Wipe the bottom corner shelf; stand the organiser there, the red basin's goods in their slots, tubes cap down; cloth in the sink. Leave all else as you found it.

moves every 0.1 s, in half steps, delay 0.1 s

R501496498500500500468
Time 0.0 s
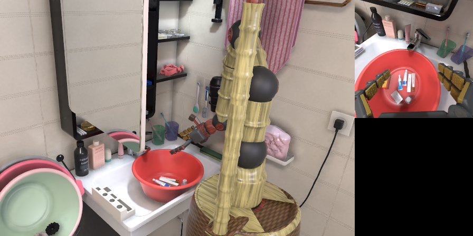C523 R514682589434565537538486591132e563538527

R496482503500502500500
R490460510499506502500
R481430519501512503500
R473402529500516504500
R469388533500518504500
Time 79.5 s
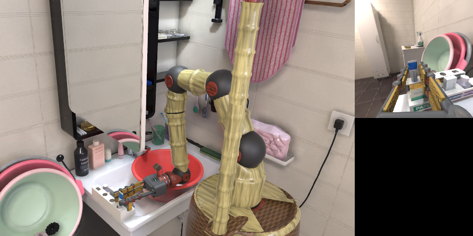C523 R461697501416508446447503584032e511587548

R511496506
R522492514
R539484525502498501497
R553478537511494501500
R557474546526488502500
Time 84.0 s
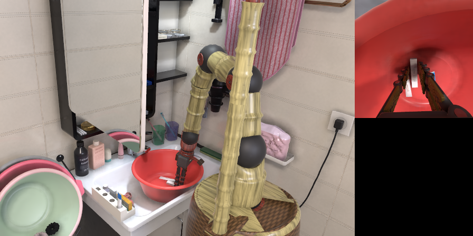C523 R522734583491599504457500410029e541565548

R501502498
R501504498
R501498498
hold
hold
hold
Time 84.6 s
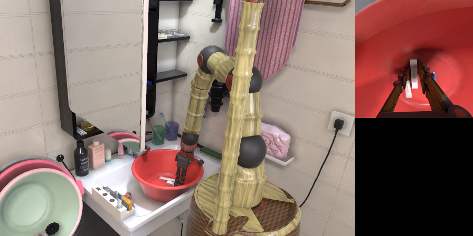C523 R522735583491599504457500410029e541566549

hold
hold
R501498498500500500484
hold
hold
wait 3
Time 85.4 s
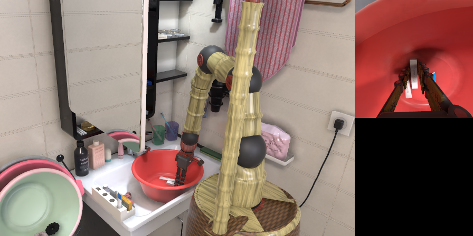C523 R522735583491599504457499410023e541566549

hold
hold
R501496498502500501493
R501488498
R502476496500500500500
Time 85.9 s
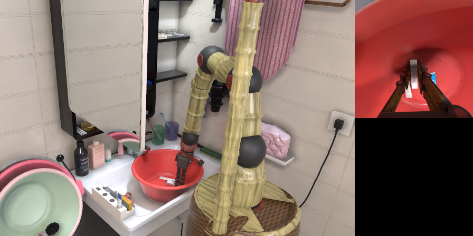C523 R522735583490599504457500410019e541566548

R500470496500500500504
R500470496
R501478498
hold
hold
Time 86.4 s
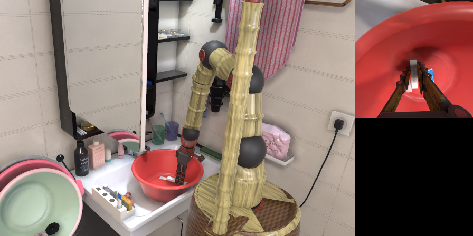C523 R522729583490599505457500410019e542561546

R501498498
hold
hold
R497474494
R490450490497502501500
R478430477490510506500
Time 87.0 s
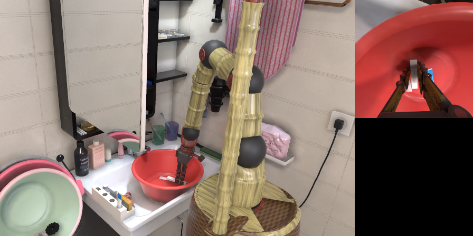C523 R522727583490599505457500410019e542559545

R465420463482522513500
R451420451470536518500
R443426442458546523500
R438428437451548524500
R435428438448548522500
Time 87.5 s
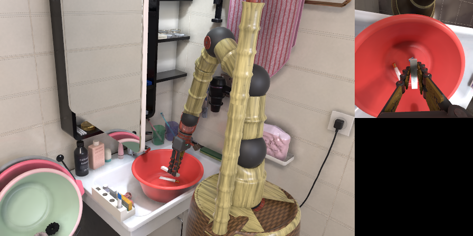C523 R511708573478597489437477426019e545547536

R435430438446548516500
R435432440445546514500
R431438443442544512500
R425446444439542508500
R421452449437540503500
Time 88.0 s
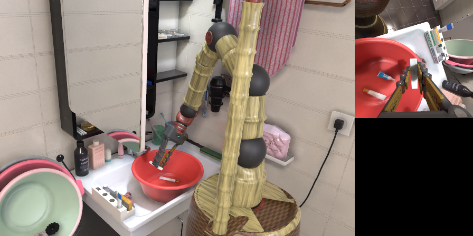C523 R493690557454580461420444479019e545543535

R417458451436538500500
R413466456436536497500
R410472456435534495500
R406478459434530492500
R404482462433526489500
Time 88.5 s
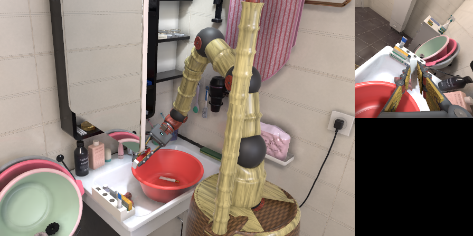C523 R469680545438552441422452539019e535550542

R404486462434522487500
R406488463437520487500
R419500461449514489500
R433514460465508493500
R452526463481506497500
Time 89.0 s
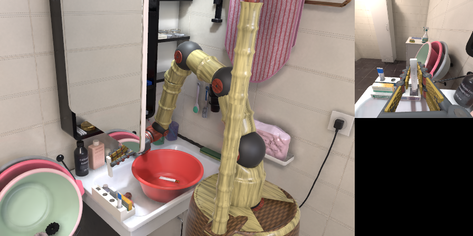C523 R444678536431524431428493569019e517565548

R467530469
R480522478
R490514488
R498506495
R501500498498500499500
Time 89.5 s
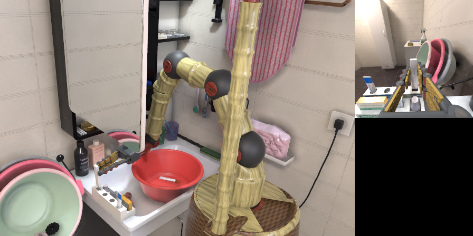C523 R435684529430519431430499571019e509573547

hold
R503496499500500500500
hold
hold
hold
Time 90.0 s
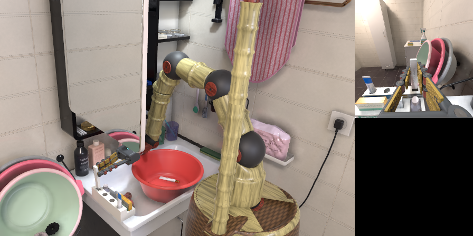C523 R435685528430519431430500571019e508573547

hold
R504496502
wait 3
R504498502
R504502502
R504504502
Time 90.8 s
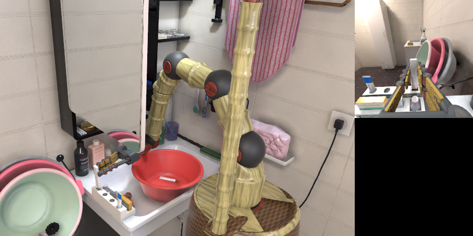C523 R435685529430519431430500571019e508573547

R504504502
R502502501
R501502498
R502502496
R501502498
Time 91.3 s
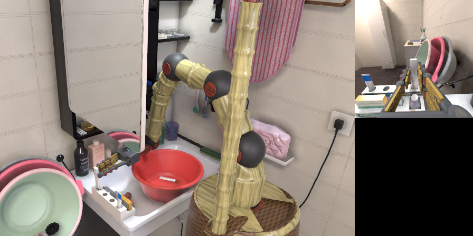C523 R435687529430519431430500571019e508575548

R501500498
R501500498
R503502499499500502500
R505504503497500505500
R507506504494500506500
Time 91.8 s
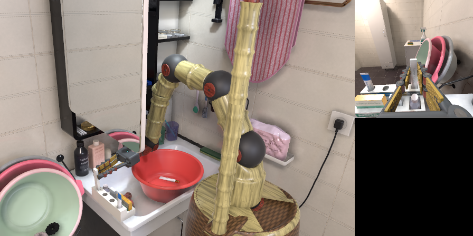C523 R434688528430518431430500571019e507576548

R507506504494500506500
R507506504494500506500
R507506504495500504500
R505506503496500503500
R504506502
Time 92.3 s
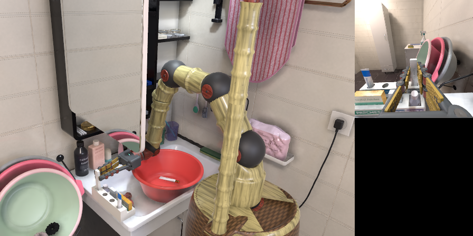C523 R436691530429511430430500571019e507583551

R503508499499500502500
R503508499
R502508501
R502508501
R503508499
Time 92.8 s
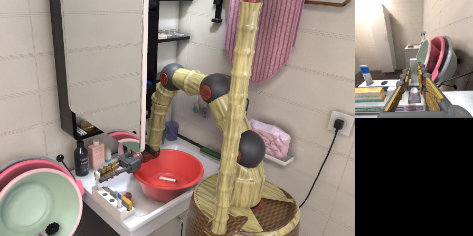C523 R436694530429510430429500571019e506586552

R503508499
R503508499
R502506501
R503496499
hold
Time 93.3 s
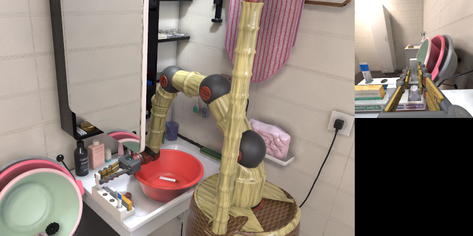C523 R436695530429509430429500571019e505589553

hold
hold
hold
hold
R502496501500500500510
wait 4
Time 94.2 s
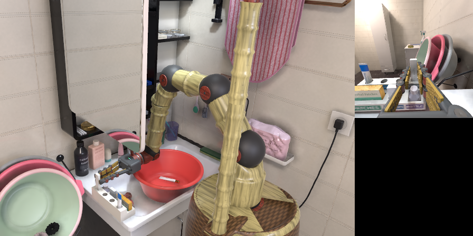C523 R436695530429510430430500571021e505588553

hold
hold
hold
R509494505
R520490518
R537484533502500496500
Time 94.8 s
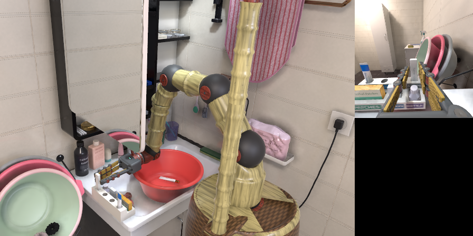C523 R436695530429510430430500571029e506588553

R551480548503500490500
R565480562504502475500
R574484569509506453500
R581484573514508440500
R584484577517512434500
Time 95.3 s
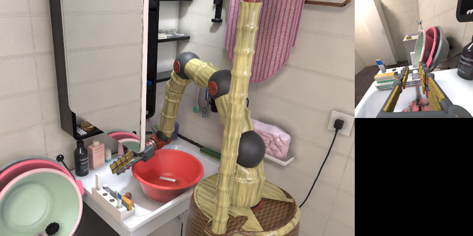C523 R453691546432531433434514574029e519575557

R584488577521516432500
R583490578521520432500
R581494577521526434500
R580504575522530437500
R579516572521532439500
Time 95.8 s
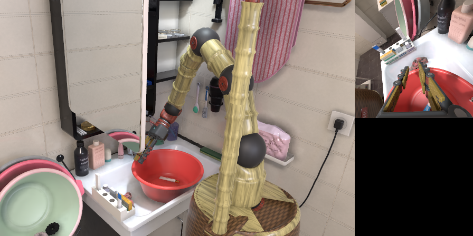C523 R475690566454576454466533588029e533550548

R578528571522538442500
R575542567525542445500
R573554566525546450500
R569562562525546454500
R564566559526544460500
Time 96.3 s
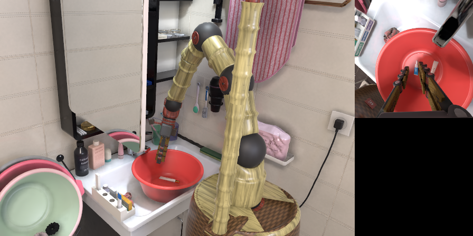C523 R497701585486597481517521596029e534545545

R551572550525538470500
R534576539520526479500
R517574527512514486500
R505568521
R501554512
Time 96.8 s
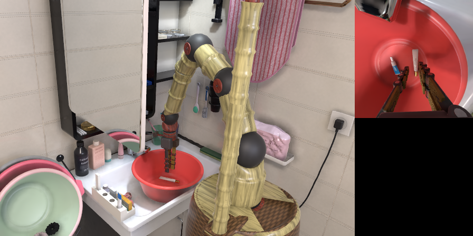C523 R507721596504600496543502590029e527557554

R500536504
R500518500
hold
R499498497502500501500
hold
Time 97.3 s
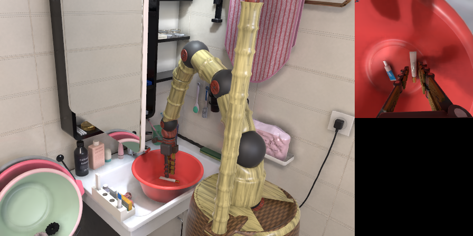C523 R507728598505600497543501590029e525564558

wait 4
R499496497
hold
hold
hold
R499500497
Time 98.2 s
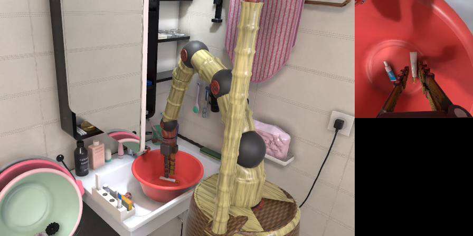C523 R506728597505600497543500590029e525564558

R498504499
R498506499
R500508500
R501508498
R501508498
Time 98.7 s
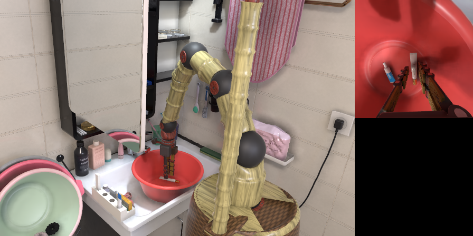C523 R506731598505600497543500590029e524566559

R501508498
R501508498
R501508498
R501506498
R501504498
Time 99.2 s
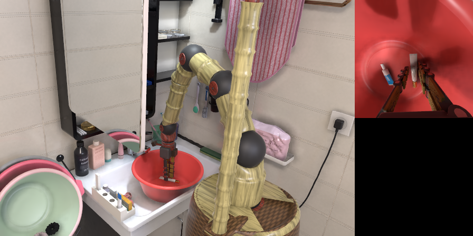C523 R506734598505600497543500590029e524568560

R501504498
R501504498
R501504498
R501504498
R501496498
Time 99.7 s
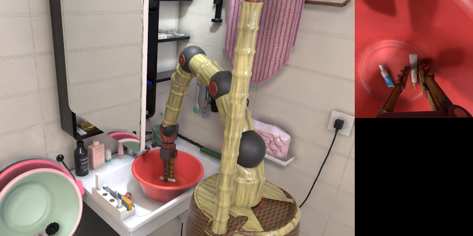C523 R506735598505600497543500590029e523570561

hold
hold
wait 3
R501496498500500500484
hold
R499498497
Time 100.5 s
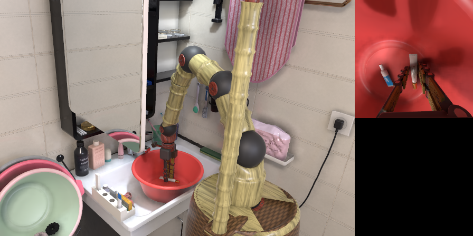C523 R506735598505600497543500590029e523570561

hold
hold
R501496498
hold
R501486498502500501493
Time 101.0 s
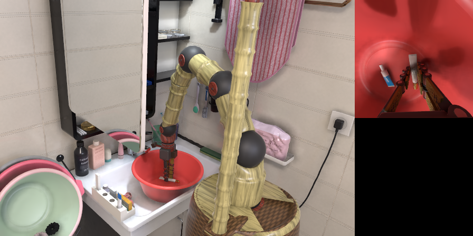C523 R506735598505600497543501590020e523570561

R501474498502500501504
R501468498
R502470496
R501478498
hold
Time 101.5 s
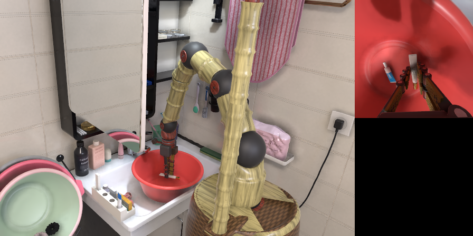C523 R506729597504600498543500590019e525565558

hold
hold
hold
R503474490
R503452481500498500500
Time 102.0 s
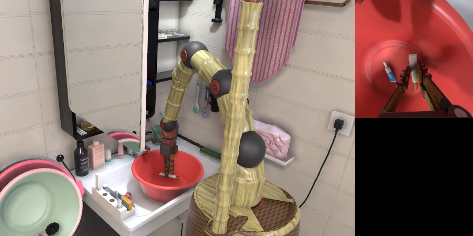C523 R506729597504600498543500590019e525565558

R494430465493492505500
R481420447482486513500
R464418435470478522500
R450426428463470530500
R441430423461466538500
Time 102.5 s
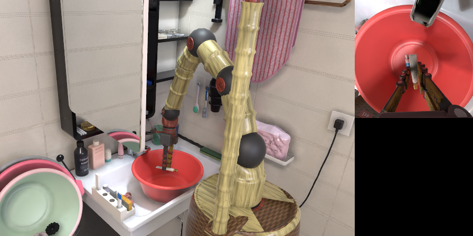C523 R500710585494599484529517594020e529551549

R440430422463466544500
R439432422467468548500
R439436420470470552500
R437442419474472557500
R433448417479476561500
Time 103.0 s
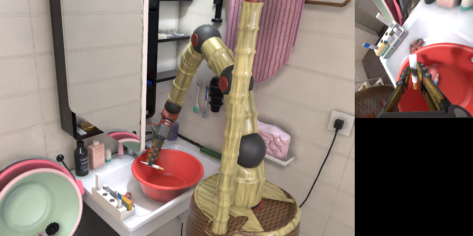C523 R483692564465581452487546588020e533547546

R433454414484480564500
R431460413487484566500
R430466410491488568500
R430470410495492570500
R429474412496496571500
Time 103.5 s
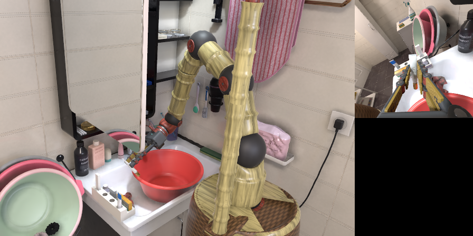C523 R464682542436546438448534578019e530553547

R433478414498500567500
R439492424499502552500
R445508437501502537500
R457524454500502521500
R468530467
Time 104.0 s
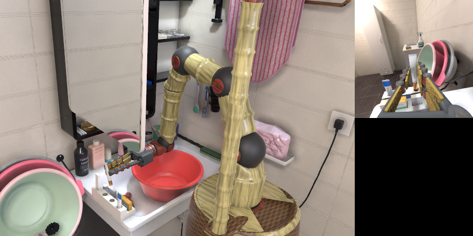C523 R446681522423513437437505578019e516568546

R479524480
R490514488
R498504495
R501500498
R502498501499500502500
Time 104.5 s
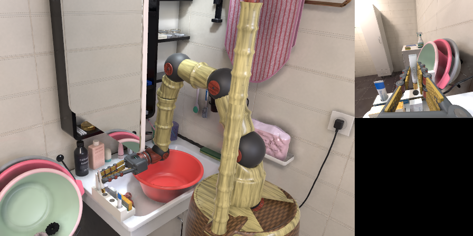C523 R442686518422512438438505578019e510574544

hold
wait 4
R504496500
hold
hold
hold
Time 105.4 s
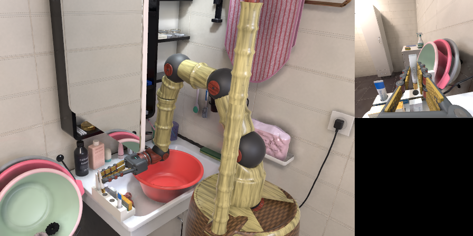C523 R442686518422511438438505578019e510575545

R504498500
R506502501500498500500
R508504502
R506504501
R504504500
R503504499
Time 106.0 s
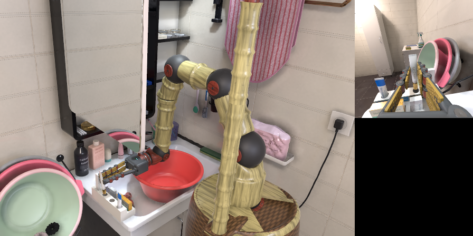C523 R443687519423511437437505578019e510576546

R503506499
R504506502
R504506502
R504506500
R504508500
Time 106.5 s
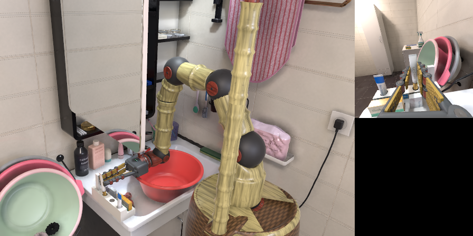C523 R443690519423511437437505578019e509578547

R504508500
R504506500
R504506500
R504506502
R504506502
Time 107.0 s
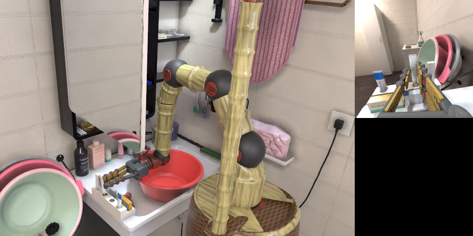C523 R443693519423511437437505578019e509581548

R504506502
R504508500
R504508500
R504508500
R504506500
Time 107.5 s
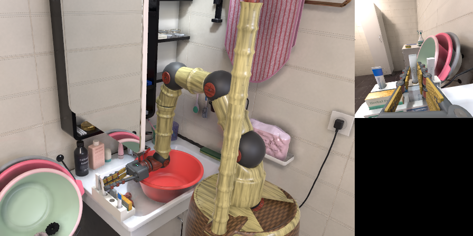C523 R443696519423511437437505578020e508584549

R506506501
R505506503
R503496499500500500500
R503496499
hold
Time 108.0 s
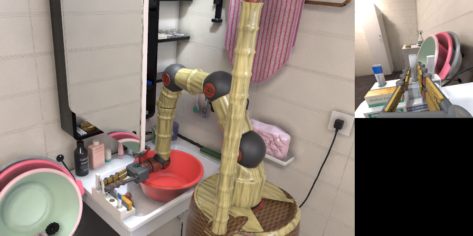C523 R444697519423510437438504578020e508586549

hold
hold
hold
R502496501500500500510
hold
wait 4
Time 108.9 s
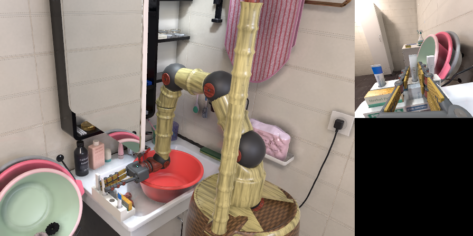C523 R443697519423511437437505578028e508585549

hold
R511494506
R523490517500500500540
R536486526504500500540
R544482533512498502540
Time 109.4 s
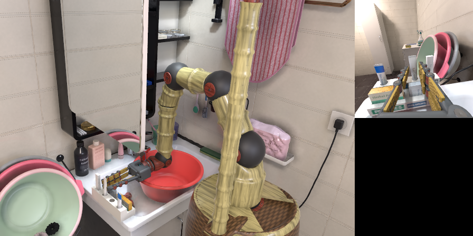C523 R446696522423511438438504578030e510585550

R540484526527492505540
R527490512544486507540
R518496500556482510540
R514498496561476512540
R514498496563472513540
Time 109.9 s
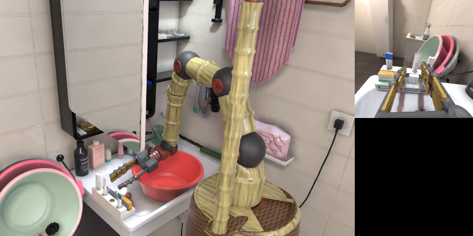C523 R454694526428529437431474567050e518573549

R514498496561468512540
R513498498559466513540
R513498498559464513540
R515498497557464512500
R514496499556462514500
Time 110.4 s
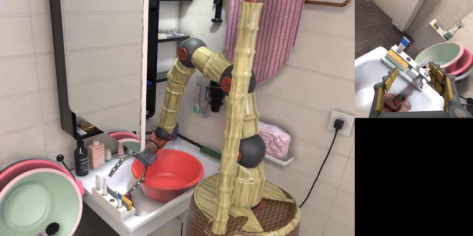C523 R457694525442557442423439517094e521558537

R513496498554460513500
R513498498552458512500
R513498498550458509500
R511500497546460507500
R504508493534468505500
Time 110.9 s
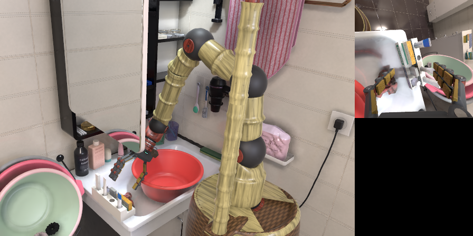C523 R460695524455577455435437457112e525548523

R497520489517482502500
R492520489
R494514490
R498506495
hold
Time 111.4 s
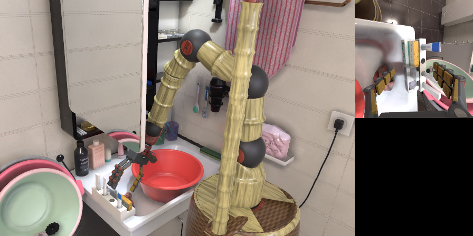C523 R459700522459582459442443442112e523548519

hold
hold
hold
R498508495
R495520488
